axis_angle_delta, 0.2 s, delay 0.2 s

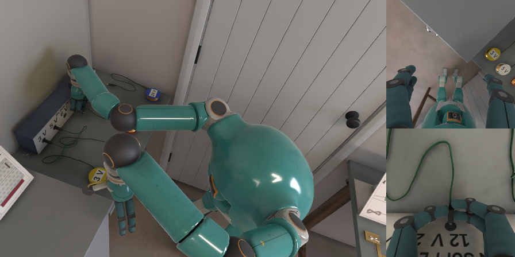R 520 -551 34, -1 0 -100, 58 81 0, 4, tips 0 -11 128, 12 9 129, -12 11 130. L 507 19 273, 0 0 -100, 0 -100 0, 126, tips 0 75 145, 12 -74 147, -12 -74 147. Base. Camera 599 339 986, -40 -53 -75, -90 38 21

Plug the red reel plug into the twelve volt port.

right position: 0.7 -0.6 0.0; gripper: 0.0; thumb: 0.0 1.2 -0.8; index: 0.0 -1.0 -0.6; middle: 0.0 -1.2 -0.7
base: 0.0 0.0 0.0
